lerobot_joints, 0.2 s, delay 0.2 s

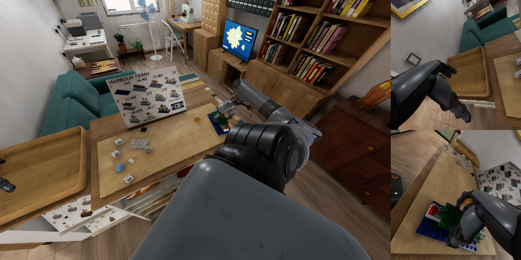R joints -36 53 38 86 99 -79 -80, 249 -630 63, 0 0 -100, 75 66 0, 29, tips 17 15 108, 27 79 109, 6 44 66, -13 42 58. L joints 48 39 -34 115 35 -100 55, 596 108 312, 0 0 -100, -100 0 0, 96, tips 17 13 122, 29 -106 123, 6 -107 125, -18 -107 121. Torso joints 757. Base. Head -58 51. Camera 90 -63 657, 34 -53 -77, -85 -53 0
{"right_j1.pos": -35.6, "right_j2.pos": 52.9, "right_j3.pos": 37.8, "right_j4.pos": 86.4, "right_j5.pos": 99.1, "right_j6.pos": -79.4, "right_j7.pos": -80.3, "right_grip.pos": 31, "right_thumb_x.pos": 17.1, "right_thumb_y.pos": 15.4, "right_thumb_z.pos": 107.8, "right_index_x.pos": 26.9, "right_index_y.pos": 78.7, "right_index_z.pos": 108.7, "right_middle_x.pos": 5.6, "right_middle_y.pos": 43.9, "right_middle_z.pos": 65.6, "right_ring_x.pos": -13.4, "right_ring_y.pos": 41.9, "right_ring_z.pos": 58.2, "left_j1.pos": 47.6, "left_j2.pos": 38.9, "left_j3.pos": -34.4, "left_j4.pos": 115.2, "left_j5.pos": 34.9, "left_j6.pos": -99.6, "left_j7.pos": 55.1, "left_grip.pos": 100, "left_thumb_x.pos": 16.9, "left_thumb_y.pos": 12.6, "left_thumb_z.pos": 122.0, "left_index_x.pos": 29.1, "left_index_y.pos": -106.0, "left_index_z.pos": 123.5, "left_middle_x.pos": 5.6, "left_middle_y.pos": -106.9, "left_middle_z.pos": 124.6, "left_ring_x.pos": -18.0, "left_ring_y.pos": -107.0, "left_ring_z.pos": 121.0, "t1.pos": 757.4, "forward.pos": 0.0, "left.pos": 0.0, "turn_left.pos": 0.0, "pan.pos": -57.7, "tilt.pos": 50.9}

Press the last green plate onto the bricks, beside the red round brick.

{"right_j1.pos": -33.4, "right_j2.pos": 52.8, "right_j3.pos": 34.8, "right_j4.pos": 83.4, "right_j5.pos": 97.5, "right_j6.pos": -78.2, "right_j7.pos": -81.8, "right_grip.pos": 15, "right_thumb_x.pos": 17.8, "right_thumb_y.pos": 19.1, "right_thumb_z.pos": 107.4, "right_index_x.pos": 26.9, "right_index_y.pos": 73.6, "right_index_z.pos": 108.0, "right_middle_x.pos": 5.6, "right_middle_y.pos": 43.9, "right_middle_z.pos": 65.5, "right_ring_x.pos": -13.2, "right_ring_y.pos": 41.1, "right_ring_z.pos": 58.9, "left_j1.pos": 48.3, "left_j2.pos": 38.4, "left_j3.pos": -34.9, "left_j4.pos": 114.5, "left_j5.pos": 34.7, "left_j6.pos": -99.8, "left_j7.pos": 55.2, "left_grip.pos": 100, "left_thumb_x.pos": 16.8, "left_thumb_y.pos": 12.6, "left_thumb_z.pos": 122.0, "left_index_x.pos": 29.1, "left_index_y.pos": -106.0, "left_index_z.pos": 123.5, "left_middle_x.pos": 5.6, "left_middle_y.pos": -106.9, "left_middle_z.pos": 124.6, "left_ring_x.pos": -18.0, "left_ring_y.pos": -107.0, "left_ring_z.pos": 121.0, "t1.pos": 756.8, "forward.pos": 0.0, "left.pos": 0.0, "turn_left.pos": 0.0, "pan.pos": -57.7, "tilt.pos": 50.9}
